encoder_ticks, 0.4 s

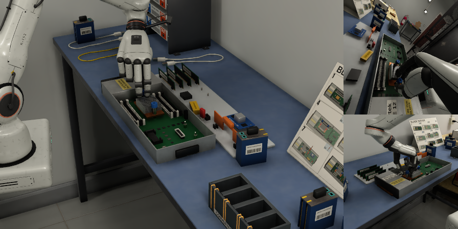R joints -37 27 94 -66 116 105, 502 182 944, -3 -12 -99, -17 -98 12, 24, tips 21 45 176, 33 89 177, 9 92 177, -14 58 85, -31 57 77. Torso joints 472. Base. Camera 286 -1494 1805, 16 86 -49, 98 -19 -2
1623,2351,3113,1292,3372,3242,24,21,45,176,33,89,177,9,92,177,-14,58,85,-31,57,77,472,0,0,2048

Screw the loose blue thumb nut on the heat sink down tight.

1573,2223,3298,1266,3109,3188,25,21,44,176,33,91,178,9,90,178,-14,58,92,-30,56,84,472,0,0,2048
